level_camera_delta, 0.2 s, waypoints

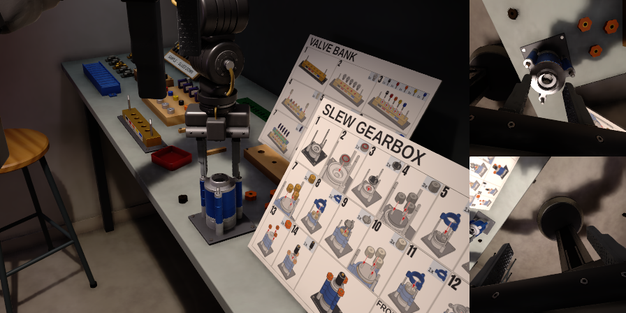R -55 123 425, 0 100 0, -16 0 -99, 110. L -34 441 812, 0 100 0, 100 0 -6, 47. Camera 567, -1 46 89, 100 1 0

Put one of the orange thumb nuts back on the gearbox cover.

R499500500 L516481525500498500500
